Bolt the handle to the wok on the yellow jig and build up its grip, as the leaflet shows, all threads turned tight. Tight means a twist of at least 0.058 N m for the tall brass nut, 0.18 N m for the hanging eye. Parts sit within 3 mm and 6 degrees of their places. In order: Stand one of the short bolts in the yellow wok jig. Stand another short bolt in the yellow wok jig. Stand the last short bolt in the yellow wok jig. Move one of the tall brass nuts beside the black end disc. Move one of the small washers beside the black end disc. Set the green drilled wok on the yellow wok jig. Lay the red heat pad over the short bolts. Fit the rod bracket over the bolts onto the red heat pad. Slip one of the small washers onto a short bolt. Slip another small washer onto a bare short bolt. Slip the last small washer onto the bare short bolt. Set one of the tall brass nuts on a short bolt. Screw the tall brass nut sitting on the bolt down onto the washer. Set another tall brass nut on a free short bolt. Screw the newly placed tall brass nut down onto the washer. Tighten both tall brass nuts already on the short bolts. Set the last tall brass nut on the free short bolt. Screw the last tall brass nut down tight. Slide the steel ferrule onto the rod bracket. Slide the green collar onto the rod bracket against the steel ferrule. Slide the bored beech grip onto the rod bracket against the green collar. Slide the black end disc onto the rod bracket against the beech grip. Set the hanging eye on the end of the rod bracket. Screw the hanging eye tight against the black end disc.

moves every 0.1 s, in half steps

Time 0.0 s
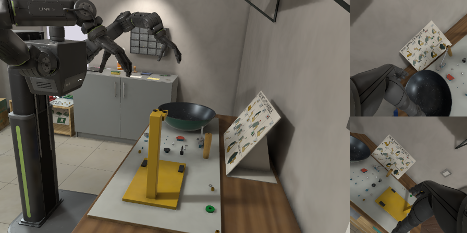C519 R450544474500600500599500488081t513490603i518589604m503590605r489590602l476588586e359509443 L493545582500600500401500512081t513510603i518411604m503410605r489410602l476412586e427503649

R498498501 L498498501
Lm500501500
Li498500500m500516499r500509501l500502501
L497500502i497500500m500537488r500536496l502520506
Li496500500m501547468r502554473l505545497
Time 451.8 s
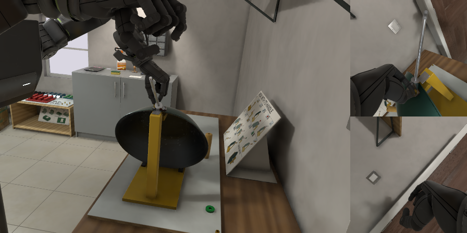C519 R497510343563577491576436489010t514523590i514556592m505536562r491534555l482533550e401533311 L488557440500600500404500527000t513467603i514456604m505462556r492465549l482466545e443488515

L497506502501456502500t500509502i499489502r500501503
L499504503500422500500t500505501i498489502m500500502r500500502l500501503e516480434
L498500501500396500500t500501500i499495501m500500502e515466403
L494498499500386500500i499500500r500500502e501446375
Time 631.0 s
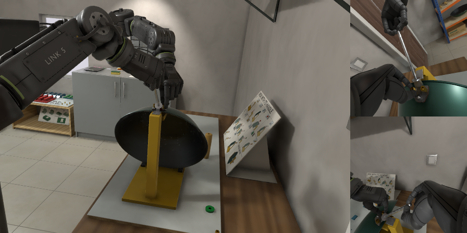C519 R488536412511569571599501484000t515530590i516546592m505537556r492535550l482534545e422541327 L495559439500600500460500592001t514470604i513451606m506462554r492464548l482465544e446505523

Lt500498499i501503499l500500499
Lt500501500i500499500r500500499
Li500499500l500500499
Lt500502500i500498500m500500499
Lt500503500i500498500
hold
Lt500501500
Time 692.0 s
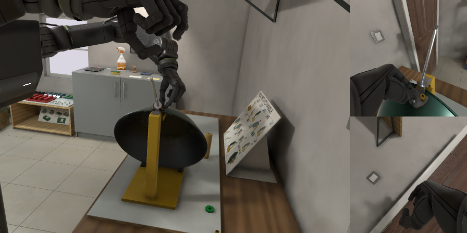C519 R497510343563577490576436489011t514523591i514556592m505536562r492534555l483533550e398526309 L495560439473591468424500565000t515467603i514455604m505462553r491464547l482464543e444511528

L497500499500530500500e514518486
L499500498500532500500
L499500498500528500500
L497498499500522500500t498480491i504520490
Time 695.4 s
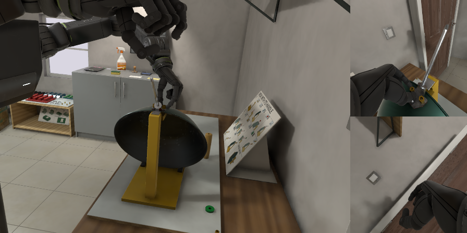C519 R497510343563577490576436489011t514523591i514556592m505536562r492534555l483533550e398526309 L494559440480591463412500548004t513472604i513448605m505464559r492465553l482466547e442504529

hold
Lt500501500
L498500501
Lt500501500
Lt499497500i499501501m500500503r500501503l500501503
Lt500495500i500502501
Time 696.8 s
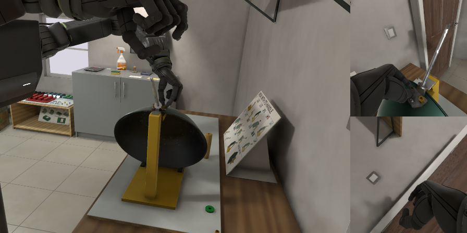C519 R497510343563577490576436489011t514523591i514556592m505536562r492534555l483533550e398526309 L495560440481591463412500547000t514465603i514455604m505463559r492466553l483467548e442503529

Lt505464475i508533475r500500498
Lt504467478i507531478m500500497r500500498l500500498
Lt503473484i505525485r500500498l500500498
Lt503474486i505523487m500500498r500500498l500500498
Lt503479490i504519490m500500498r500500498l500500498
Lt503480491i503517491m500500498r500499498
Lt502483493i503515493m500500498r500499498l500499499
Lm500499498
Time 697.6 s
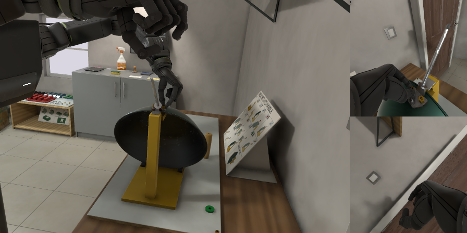C519 R497510343563577490576436489011t514523591i514556592m505536562r492534555l483533550e398526309 L495560440481591463412500547000t513466603i514455604m505463554r492466548l483467544e442503529

L497500499500502500500t502480491i503518491r500499499
L499502498500516500500t503476488i505522488l500499499
L499502498500528500500t502478489i504520489
L502502499501538502500t502481491i503518491r499499499
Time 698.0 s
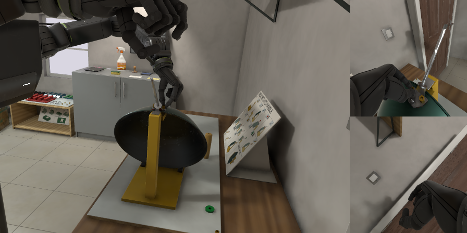C519 R497510343563577490576436489011t514523591i514556592m505536562r492534555l483533550e398526309 L495560440478591464415500553000t514466604i514455604m505462552r492465547l482466543e442505529

L501502497500542500500t502476488i504522488l499499500
L501502497500544500500t502472484i505526484
L498502497500544500500t502467480i506529481
L498500497498544501500t502464477i507531478
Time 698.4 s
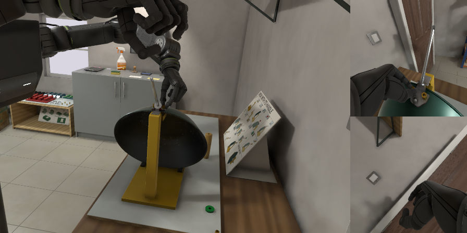C519 R497510343563577490576436489011t514523591i514556592m505536562r492534555l483533550e398526309 L495560440471591470428500569000t516467604i514455604m505462552r491464547l481465543e445512527

L498500497498544501500t502461473i508534474
L495500496498544501500e523524470
L495500496500540500500t500461472
L493500497500528500500
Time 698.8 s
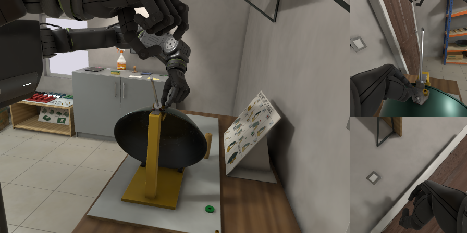C519 R497510343563577490576436489011t514523591i514556592m505536562r492534555l483533550e398526309 L495560440464591479450500587000t520467604i514455604m505462552r491464547l481465543e449516523

L493498497500516500500
Lt499465475i509534473
Lt496471479
Lt495488491i507530476
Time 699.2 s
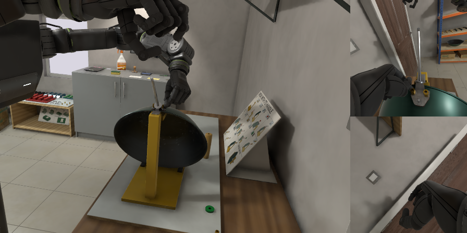C519 R497510343563577490576436489011t514523591i514556592m505536562r492534555l483533550e398526309 L495560438462591481456500590000t524443591i515461602m505462552r491464547l481465543e450517521

Lt495491494i507528478
Li506525481
Lt494491493i500499500
Li499490502
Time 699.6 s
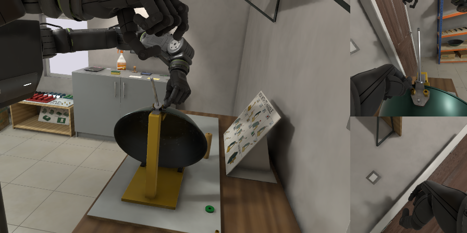C519 R497510343563577490576436489011t514523591i514556592m505536562r492534555l483533550e398526309 L495560439462591481456500590000t524442591i515459602m505462552r491464547l481465543e450517522

Li499491501
Li499488501
Li502493501
Li503495502
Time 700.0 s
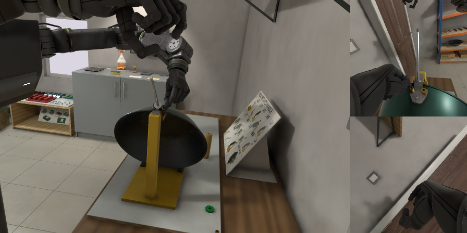C519 R497510343563577490576436489011t514523591i514556592m505536562r492534555l483533550e398526309 L495560440462591481456500590000t523437588i513447604m505461552r491464547l481465543e450517522

L498500501i504499501
Li504500501
hold
hold
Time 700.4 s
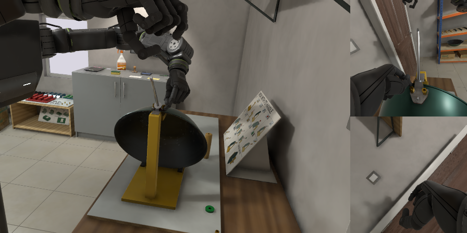C519 R497510343563577490576436489011t514523591i514556592m505536562r492534555l483533550e398526309 L495560439462591481456500590000t524437587i515445605m505461552r491464547l481465543e450517522

hold
L498498501
L498492501
L498484501
L497480502
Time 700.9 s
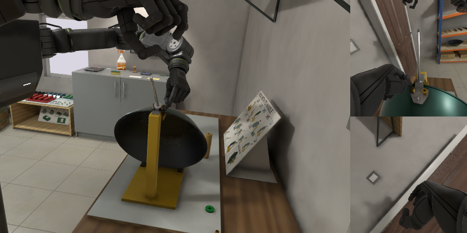C519 R497510343563577490576436489011t514523591i514556592m505536562r492534555l483533550e398526309 L495559439462591481456500590000t525437587i515445605m505461552r491464547l481465543e450517522

L496480501
L497486499
hold
L498496501
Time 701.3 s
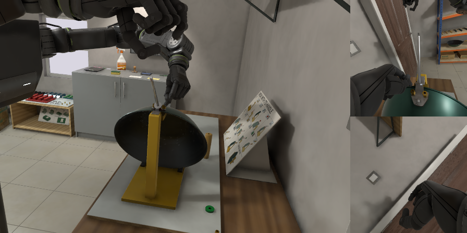C519 R497510343563577490576436489011t514523591i514556592m505536562r492534555l483533550e398526309 L495556439462591481456500590000t525437587i515445605m505461552r491464547l481465543e450516522

hold
hold
hold
L496498501506488494500t491511508i499502500m500502508r501502507l501502505
L496498501512476489500t490535516i498502500
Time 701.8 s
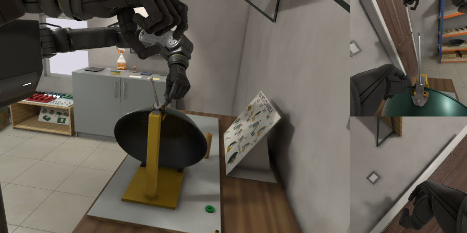C519 R497510343563577490576436489011t514523591i514556592m505536562r492534555l483533550e398526309 L495556439463591481455500589000t525438588i515446605m505462553r491465548l482465544e450516522

L493496500516466484500t491533516i497500500e481454515
L493496500519462482500t491531513m500500502
L493496500518462481500t495515505m500500502r500500502l500500501
L494496499518462481500l500500501
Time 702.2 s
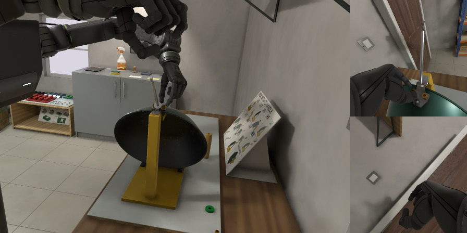C519 R497510343563577490576436489011t514523591i514556592m505536562r492534555l483533550e398526309 L495556439475596485437496578005t515472604i513446605m505463560r492466554l482467548e446507524

L494496499518462481500l500500501
L493496497518462481500m500500502r500500501l500500501e487434477
L492496498518462481500l500500501
L492496498518462483500
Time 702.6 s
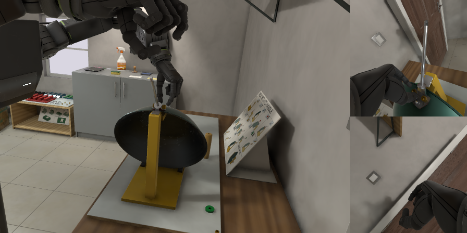C519 R497510343563577490576436489011t514523591i514556592m505536562r492534555l483533550e398526309 L494556439491599492419497559007t513474605i513446605m505464562r492466555l482467549e444497522

L494496499518462483500e499460467
L496498501516466484500e504478471
L497498499511476488500
hold
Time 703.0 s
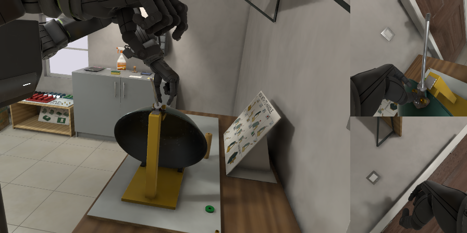C519 R497510343563577490576436489011t514523591i514556592m505536562r492534555l483533550e398526309 L494556439500600500410500544007t513474605i513446605m505464562r492466555l482467550e444491517

hold
hold
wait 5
L497506502t499499500
L497514502
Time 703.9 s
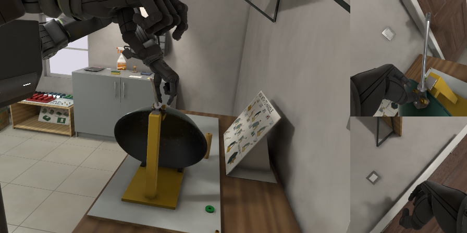C519 R497510343563577490576436489011t514523591i514556592m505536562r492534555l483533550e398526309 L494556439500600500410500543007t513474605i513446605m505464563r492466555l482467550e444491516

L497520502
L497518502
hold
hold
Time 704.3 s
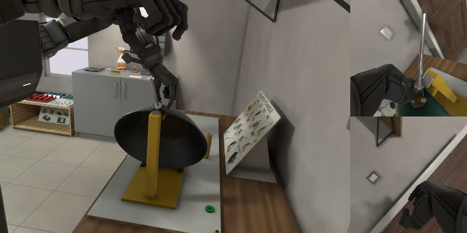C519 R497510343563577490576436489011t514523591i514556592m505536562r492534555l483533550e398526309 L494559439500600500410500543006t513473605i513446605m505464563r492466555l482467550e445492516

hold
Lt500501499
L499500503
hold
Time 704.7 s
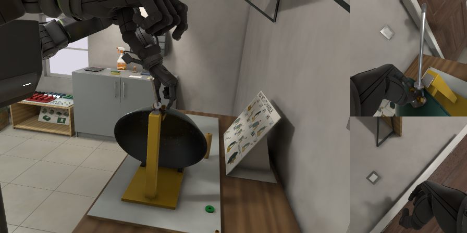C519 R497510343563577490576436489011t514523591i514556592m505536562r492534555l483533550e398526309 L494559439500600500410500543006t512474604i513446605m505464563r492466555l482467550e445492516

hold
hold
hold
hold
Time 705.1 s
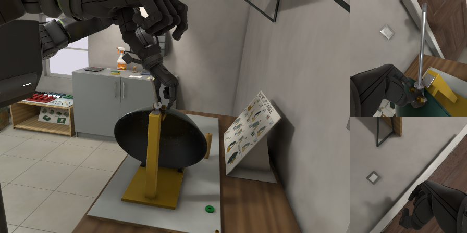C519 R497510343563577490576436489011t514523591i514556592m505536562r492534555l483533550e398526309 L494559439500600500410500543007t512474604i513446605m505464563r492466555l482467550e445492516

Lt500496501i500504500
hold
Lt500495500i500504500
Lt500493500i500504500
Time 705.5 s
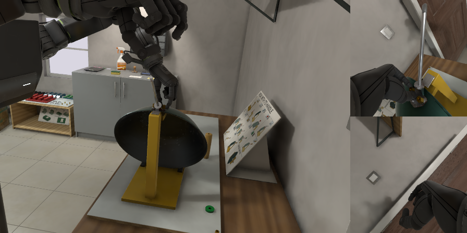C519 R497510343563577490576436489011t514523591i514556592m505536562r492534555l483533550e398526309 L494559439500600500410500543001t512471605i513449606m505464563r492466555l482467550e445492516

Lt500493500i500504500
Lt500494498i500504498
L498502501t502485494i502514494m500500498r500500498l500500499
Lt503477488i504522488m500500497l501500498
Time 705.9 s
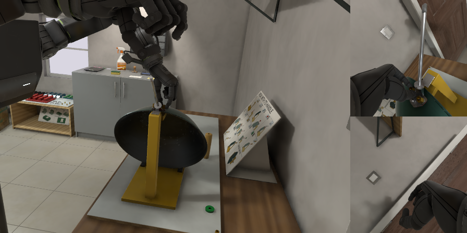C519 R497510343563577490576436489011t514523591i514556592m505536562r492534555l483533550e398526309 L494559439500600500410500543000t512469605i513451605m505464562r492466555l482467550e445492516

Lt503475487i504524488r500500497
L498500501500502500500t503475488i505524489m500500497l501500498
L498498501500512500500i503520490m500500497r500500498l500500498
L498498501499524498500r500500498l500500498
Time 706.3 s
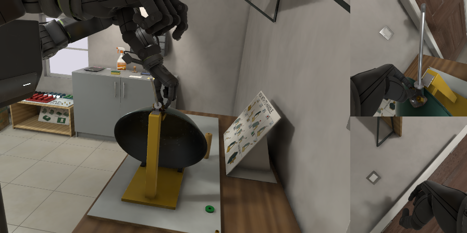C519 R497510343563577490576436489011t514523591i514556592m505536562r492534555l483533550e398526309 L494559439500600500410500545000t513466604i514454604m505463558r492466552l483467547e445493517

L498498501499534498500m500500497r500500498l500500498
L498498501499536498500r500500498
L498498501500526500500
Li504522489m500500498r500500498l500499498
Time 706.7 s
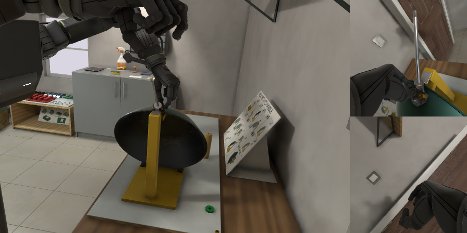C519 R497510343563577490576436489011t514523591i514556592m505536562r492534555l483533550e398526309 L494559439501600500420500560000t515467604i513452605m505463556r492466550l482467545e444495520

hold
hold
L497500499t499476488m500499498r499499499l500499499
hold
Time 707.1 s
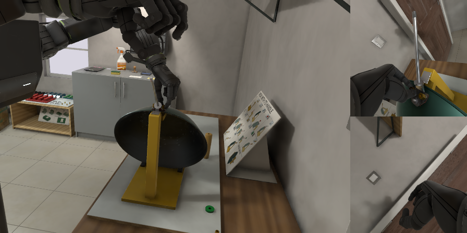C519 R497510343563577490576436489011t514523591i514556592m505536562r492534555l483533550e398526309 L494559439500600500421500562000t515468604i514452605m506463553r492466548l482465543e444495520

L497500499500506500500
L497500499500512500500
L498500501500518500500r500499499
L498500501500522500500
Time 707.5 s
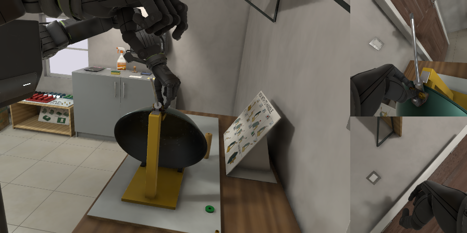C519 R497510343563577490576436489011t514523591i514556592m505536562r492534555l483533550e398526309 L494559439500600500426500567000t513468604i514452605m506462553r491465547l482465543e444496520

L498500501498520501500
hold
hold
hold
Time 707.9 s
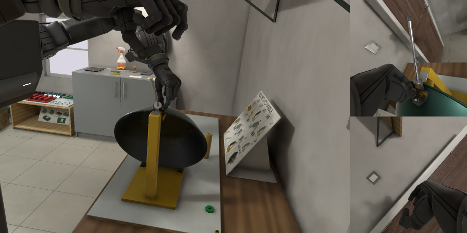C519 R497510343563577490576436489011t514523591i514556592m505536562r492534555l483533550e398526309 L494559439500600499431500572000t513468604i514452605m506462553r491465547l482465543e444498522

hold
L497500499502508499500
L497500499500516500500e503504498
L497500499500522500500
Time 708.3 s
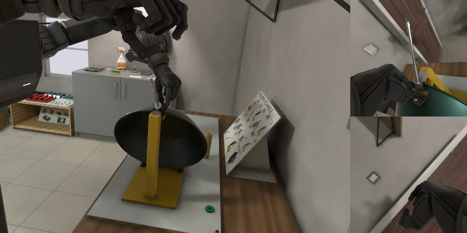C519 R497510343563577490576436489011t514523591i514556592m505536562r492534555l483533550e398526309 L494559439500600500435500576000t513468604i514452605m506462553r491465547l482465543e445498522

L498498501499522498500
L498498501499516498500
Lt503475488r500499500
L497500499
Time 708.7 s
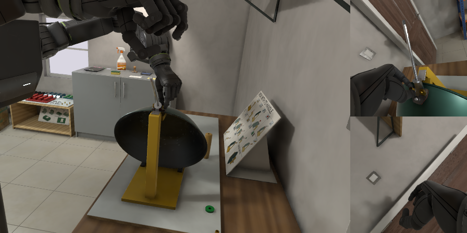C519 R497510343563577490576436489011t514523591i514556592m505536562r492534555l483533550e398526309 L494559439500600499442501581000t513468604i514452605m506462553r492464547l482465543e445500523

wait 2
Lt501487495i501512495
L497498499501498502500t500501500i500501500
L497498499501494502500i500499500
L498496501500488500500t500501500i501498500
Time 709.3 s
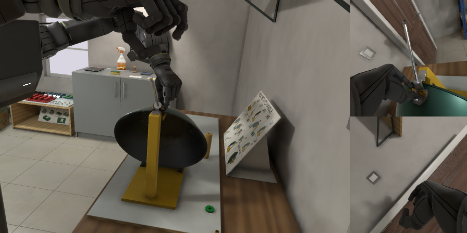C519 R497510343563577490576436489011t514523591i514556592m505536562r492534555l483533550e398526309 L494559439500600500440500580002t512471605i514450605m506462553r492464547l482465543e445500522

L498498501500464500500t500501500i500498500
L498498501500438500500t500502500i500497500
L498498501502416499500
L497498499502408499500i500500499m500500501e503452447
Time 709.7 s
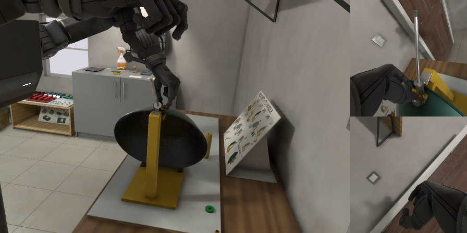C519 R497510343563577490576436489011t514523591i514556592m505536562r492534555l483533550e398526309 L494559439499600500420499560005t512472605i514448605m506462553r492464547l482465543e444495519

L497496499499406498500t501502500i500501500m500501504r500502502l500500502
L498498501499410498500t500501500m500501505r500502503
L498498501499434498500i499500501m500500503r500503504l500501502
Lm500502503r500501505l500502504
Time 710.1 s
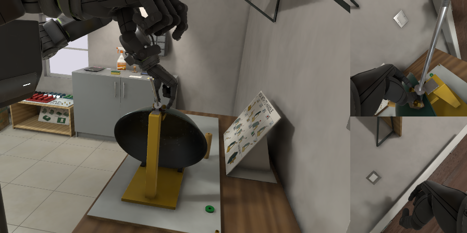C519 R497510343563577490576436489011t514523591i514556592m505536562r492534555l483533550e398526309 L494559439500600500401500511005t513474605i513448606m506463557r492467551l482466545e446489510

L497498502m500501503l500501503
Lm500501503l500500503
Lr500500502l500500501
Lm500500502l500500501
Ll500500501
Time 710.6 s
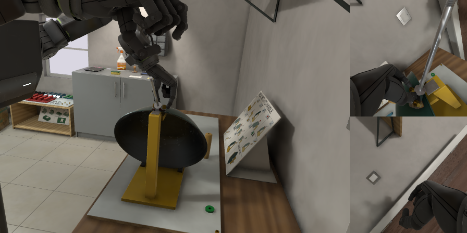C519 R497510343563577490576436489011t514523591i514556592m505536562r492534555l483533550e398526309 L494559439500600500400500508005t513474605i513448606m506465561r492467555l482467549e446489509

Lm500499501r500500501
Lm500499501l501501501
hold
L499500503500514500500
L499500503500542500500e494508528
L499500503500566500500
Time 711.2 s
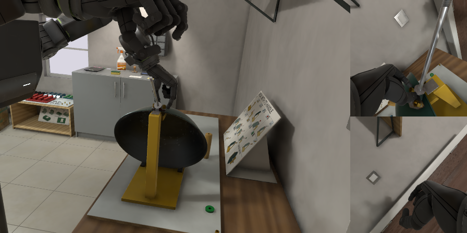C519 R497510343563577490576436489011t514523591i514556592m505536562r492534555l483533550e398526309 L494559439500600500401500516005t513474605i513448606m506464562r492467555l482467550e446489510

L498498504500580500500
L498498504499584498500
L499498503499584498500
L499498503499570498500
